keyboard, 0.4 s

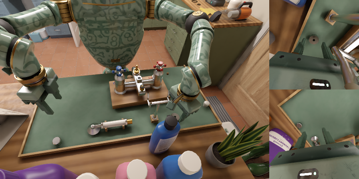R -271 402 270, 1 100 0, 7 0 100, 54. L 189 487 291, 0 100 0, -46 0 89, 54. Base. Camera 1440, 2 76 65, 100 -3 0

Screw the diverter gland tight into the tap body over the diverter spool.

L> d1 f27 s1
